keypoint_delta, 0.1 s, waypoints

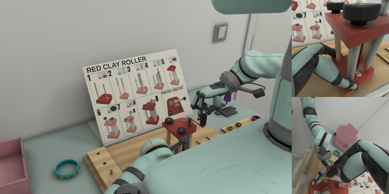R 154 402 620, -30 94 -15, -93 -33 -16, 0, tips 18 37 67, 15 39 104, 5 37 62. L 88 578 664, 59 74 34, 51 -2 -86, 76, tips 15 5 104, 20 -82 107, 5 -85 107. Base. Camera 614, 0 48 88, 100 0 0

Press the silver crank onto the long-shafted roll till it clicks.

R496497500t499500500i500501501m500500500 L500503500488503514503500488t492454495i499519502m499518499 B500500500
